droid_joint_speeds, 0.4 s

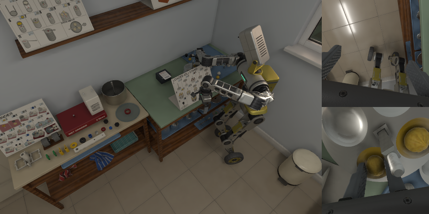R joints 98 -9 109 109 -92 -71 103, 325 -468 891, 0 0 -100, -37 -93 0, 30. L joints 132 34 -117 75 -57 98 -146, 490 231 1166, 0 0 -100, 0 -100 0, 110. Torso joints 403. Base. Camera 839 1038 2154, -6 -64 -76, -99 12 -3

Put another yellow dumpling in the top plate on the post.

[0.05, -0.02, -0.05, 0.02, -0.06, -0.04, 0.01, 0.60, 0.00, 0.00, 0.00, 0.00, 0.00, 0.00, 0.00, 0.00, 0.000, 0.000, 0.000, 0.000]
